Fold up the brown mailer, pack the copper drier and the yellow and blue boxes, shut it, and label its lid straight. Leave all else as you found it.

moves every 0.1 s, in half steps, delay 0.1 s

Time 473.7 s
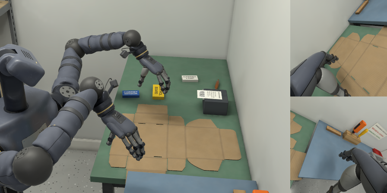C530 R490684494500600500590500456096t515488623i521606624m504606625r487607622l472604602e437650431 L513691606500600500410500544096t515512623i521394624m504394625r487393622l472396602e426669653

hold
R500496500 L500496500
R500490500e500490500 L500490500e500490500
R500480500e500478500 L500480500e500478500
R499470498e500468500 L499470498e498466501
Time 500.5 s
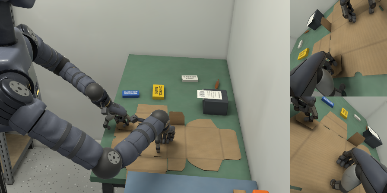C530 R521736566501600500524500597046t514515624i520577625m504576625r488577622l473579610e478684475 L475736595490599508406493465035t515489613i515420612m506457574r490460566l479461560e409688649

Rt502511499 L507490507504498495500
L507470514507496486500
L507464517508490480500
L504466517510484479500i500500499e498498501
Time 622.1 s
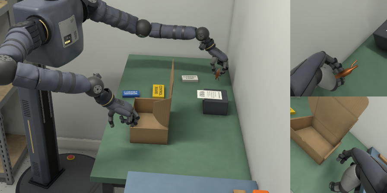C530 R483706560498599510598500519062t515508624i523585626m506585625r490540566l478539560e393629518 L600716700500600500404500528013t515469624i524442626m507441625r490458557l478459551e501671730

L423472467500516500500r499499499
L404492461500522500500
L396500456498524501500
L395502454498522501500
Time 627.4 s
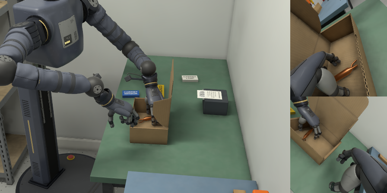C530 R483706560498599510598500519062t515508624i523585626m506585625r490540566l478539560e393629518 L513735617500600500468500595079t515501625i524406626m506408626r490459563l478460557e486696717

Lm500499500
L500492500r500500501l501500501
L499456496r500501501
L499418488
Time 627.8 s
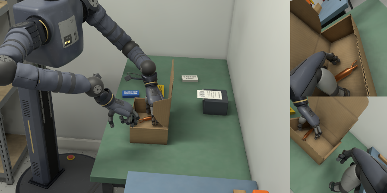C530 R483706560498599510598500519062t515508624i523585626m506585625r490540566l478539560e393629518 L513734617500600500468500595082t515502625i524405625m506405625r490459565l478460559e486696717

L498398487r500501501
L497402492500498500500l500501501
L499438520500486500500
L500478550501474502500e497494538
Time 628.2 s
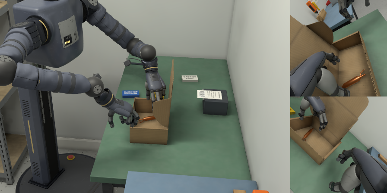C530 R483706560498599510598500519062t515508624i523585626m506585625r490540566l478539560e393629518 L513713615501600499466501594082t515502625i524405625m506405625r490460566l479461559e492690713

L499498568501466502500
L500500572500464500500
L499502570500464500500
L501502569500464500500
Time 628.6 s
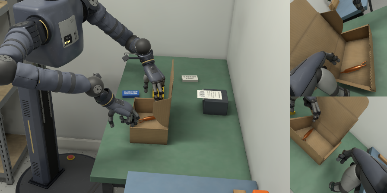C530 R483706560498599510598500519062t515508624i523585626m506585625r490540566l478539560e393629518 L513712630500600500444500583082t515502625i524405625m506405625r490460566l478461560e489691723

R499500498 L499502568500464500500
L499502568500464500500
L501502569503464501500
L502502571503464501500
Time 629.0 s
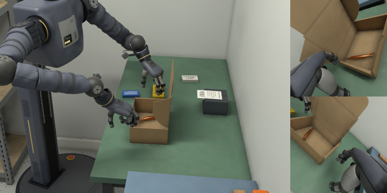C530 R483706560498599510598500519062t515508624i523585626m506585625r490540566l478539560e393629518 L513713644500600499423501564082t515502625i524405625m506405625r490460566l478461560e483691735

L502502571500464500500
L502502568500466500500
L508502567501466502500
R501500502 L519502564501464502500
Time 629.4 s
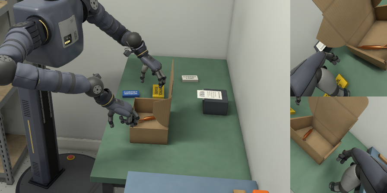C530 R483706560498599510598500519062t515508624i523585626m506585625r490540566l478539560e393629518 L513713659500600499409500542082t515502625i524405625m506405625r490460566l478461560e477690745

L529502562502464499500
R500500500 L533502560502464499500
L533504557500466500500e492484524
L531512554500468500500
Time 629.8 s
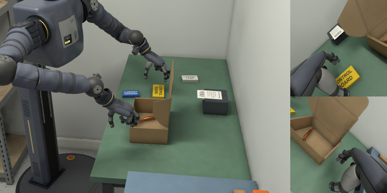C530 R483706560498599510598500519062t515508624i523585626m506585625r490540566l478539560e393629518 L519713673500600500401500516082t515502625i524405625m506405625r490460566l478461560e473688751

L518548534500480500500
L506578513
L500560500
L499520498502500499500
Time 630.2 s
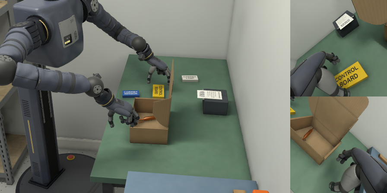C530 R483706560498599510598500519062t515508624i523585626m506585625r490540566l478539560e393629518 L523725679500600500400500504082t515502625i524405625m506405625r490460566l478461560e469688755

L499502498
hold
L500504500t500497500i500505500m500504500
L500530500t500496500i500506500m500505500
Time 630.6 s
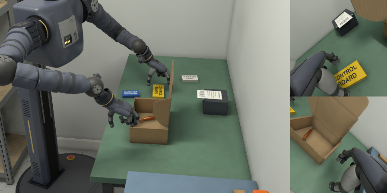C530 R483706560498599510598500519062t515508624i523585626m506585625r490540566l478539560e393629518 L523725679500600500400500504082t515502625i524405625m506405625r490460566l478461560e468689755

L498554501i500506500m500505500
L498550501t500496500i500506500m500505500
L500532500t500496500i500506500m500505500
L501516502i500506500m500505500
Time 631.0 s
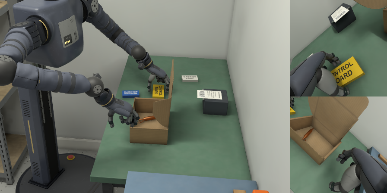C530 R483706560498599510598500519062t515508624i523585626m506585625r490540566l478539560e393629518 L523735679500600500400500504070t515497625i524413625m506411625r490460566l478461560e465691754

Lt500496500i500506500m500505500
Li500505500m500505500
Lt500496500i500505500m500505500
Lt500496500i500505500m500505500
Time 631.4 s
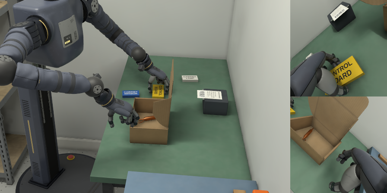C530 R483706560498599510598500519062t515508624i523585626m506585625r490540566l478539560e393629518 L523736679500600500400500504060t515493625i524419625m506417625r490460566l478461560e465691754

Li500505500m500505500
Lt500501500i499500500m500505500
Lt500499500i499500500m500501500
Lt500492500i499503500m500502499r500500499l501499499
Lt500485499i500506499m500504498r500500497l501500497
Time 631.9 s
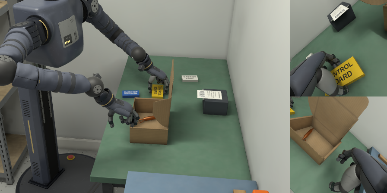C530 R483706560498599510598500519062t515508624i523585626m506585625r490540566l478539560e393629518 L523736679500600500400500504056t515493625i523422625m506422626r490460566l478461560e465691754

L500496500t501482498i500508499m500507498
L500472500r500500497l501500497
L500444500t501484498i499510499m500509498r500500497l501499497
L499418498e528478503
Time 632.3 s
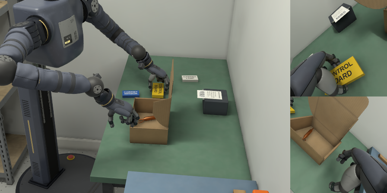C530 R483706560498599510598500519062t515508624i523585626m506585625r490540566l478539560e393629518 L523732679500600500400500504053t515490624i524422625m507422625r490460563l479461556e465691755

L498404497r500500497l500500498e537478497
L491414482t501483499m499508499r500499497l500500498e537492480
L479436461501504502500
L464464435501506502500r500499497l500499498
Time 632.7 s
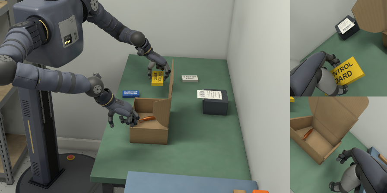C530 R483706560498599510598500519062t515508624i523585626m506585625r490540566l478539560e393629518 L521714677500600500400500504053t515490624i523423625m506423625r490460559l479460554e472687753

L455488415500508500500
L463500402500508500500
L477500397500508500500r500499499l500499499
L489500394498508501500
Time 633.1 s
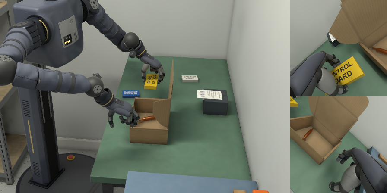C530 R483706560498599510598500519062t515508624i523585626m506585625r490540566l478539560e393629518 L513711658500600500400500510052t515490625i523423625m506423625r490459557l478459552e478695736

L496500392498508501500e526512398
L498500393500508500500t501483498r499498499e526502401
L497500394500508500500
L497500394500508500500
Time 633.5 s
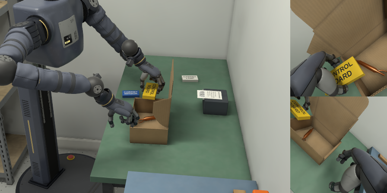C530 R483706560498599510598500519062t515508624i523585626m506585625r490540566l478539560e393629518 L513711634500600501401500516052t515490625i523423625m506423625r490457556l478459551e483698714

L497498394497510499500
L498498393497510499500
L498500393500508500500
L497498394500508500500e502474412
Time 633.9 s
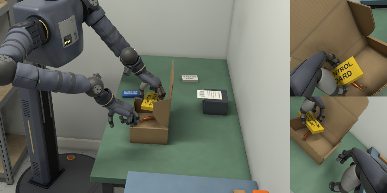C530 R483706560498599510598500519062t515508624i523585626m506585625r490540566l478539560e393629518 L512711611500600500403500522052t515490624i523423625m506423625r489457556l478459551e485697693

L497498401499508498500e499472423
L498498439
L498500479
L501500502
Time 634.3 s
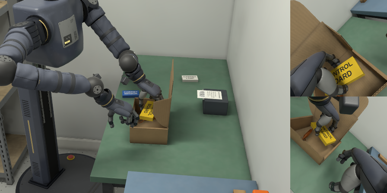C530 R483706560498599510598500519062t515508624i523585626m506585625r490540566l478539560e393629518 L511711594500600501404500527052t515490624i523423625m506423625r489457556l478459551e485691677

hold
L501500502498500501500
L500500500
L500518500
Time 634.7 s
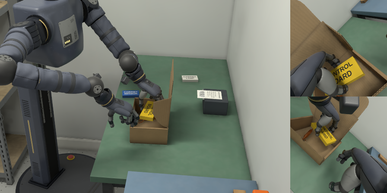C530 R483706560498599510598500519062t515508624i523585626m506585625r490540566l478539560e393629518 L512711594500600500404500526052t515490624i523423625m506423625r489457556l478459551e485692677

L501552502
L501576502
L498582501
L498570501
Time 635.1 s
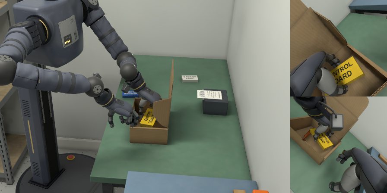C530 R483706560498599510598500519062t515508624i523585626m506585625r490540566l478539560e393629518 L512723594500600500404500526052t515490624i523423625m506423625r489457556l478459551e482695679

L500550500
L500532500e499504506
L500526500
L501518502
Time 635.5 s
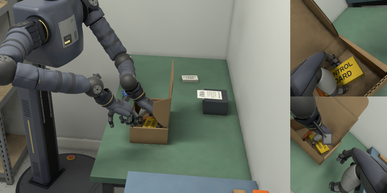C530 R483706560498599510598500519062t515508624i523585626m506585625r490540566l478539560e393629518 L512733594500600500404500526052t515490624i523423625m506423625r489457556l478459551e479698681

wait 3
L500500500
hold
Lt500491499i500504499m500504499
Lt500499500i500500501m500500501
Lt500501500i500498500m500498500
Lt500502500i500497500m500497500
